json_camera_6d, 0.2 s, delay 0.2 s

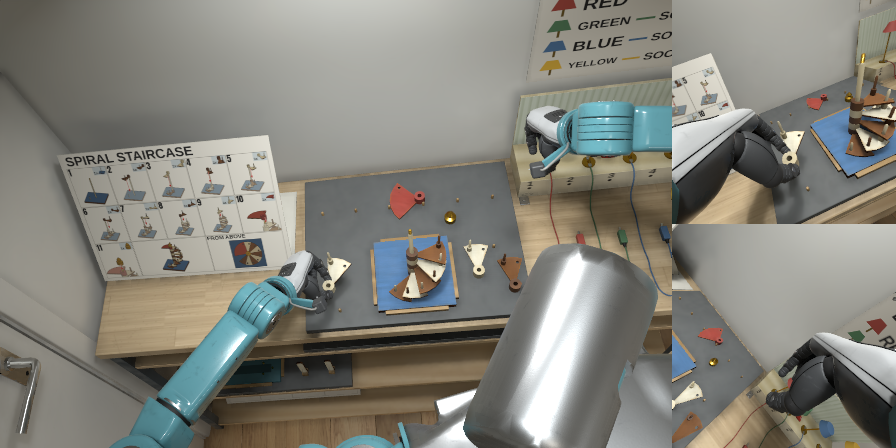R 335 -109 1020, 14 49 86, -24 -83 51, 16, tips 15 25 124, 16 69 125, 6 44 74. L -17 113 1141, 53 39 76, 9 86 -50, 6, tips 15 -31 124, 15 -61 125, 6 -44 68. Base. Camera 1953, -14 -49 -86
{"right": {"position": [0.335, -0.109, 1.020], "rotation": [-0.960, 0.279, -0.003, -0.241, -0.825, 0.511], "gripper": 0.016, "thumb": [0.015, 0.025, 0.124], "index": [0.016, 0.069, 0.125], "middle": [0.006, 0.044, 0.074]}, "left": {"position": [-0.017, 0.113, 1.141], "rotation": [0.845, -0.336, -0.415, 0.094, 0.859, -0.504], "gripper": 0.006, "thumb": [0.015, -0.031, 0.124], "index": [0.015, -0.061, 0.125], "middle": [0.006, -0.044, 0.068]}, "base": [0.000, 0.000, 0.000]}

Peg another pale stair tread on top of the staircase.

{"right": {"position": [0.335, -0.109, 1.020], "rotation": [-0.960, 0.279, -0.003, -0.241, -0.825, 0.511], "gripper": 0.016, "thumb": [0.015, 0.024, 0.124], "index": [0.015, 0.068, 0.125], "middle": [0.006, 0.044, 0.074]}, "left": {"position": [0.021, 0.054, 1.076], "rotation": [0.819, -0.068, -0.569, -0.239, 0.862, -0.447], "gripper": 0.000, "thumb": [0.016, -0.046, 0.120], "index": [0.018, -0.047, 0.121], "middle": [0.006, -0.044, 0.064]}, "base": [0.000, 0.000, 0.000]}
